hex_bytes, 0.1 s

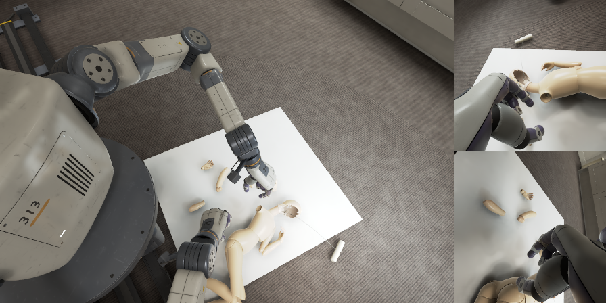R 2 790 169, 40 92 2, -11 3 99, 21, tips 15 22 124, 15 73 126, 6 43 74, -10 40 66, -21 39 59. L 108 784 284, -19 98 -11, -92 -14 36, 20, tips 15 -22 125, 15 -71 126, 6 -43 74, -10 -41 65, -21 -39 59. Base. Camera 908, 2 88 48, 100 -3 0

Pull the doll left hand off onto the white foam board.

73E72B83684A7C58A4C7B8008008008008008008008008008008008008008008008876FE7E67BC7AB7FBCB0800800800800800800800800800800800800800800800800800800
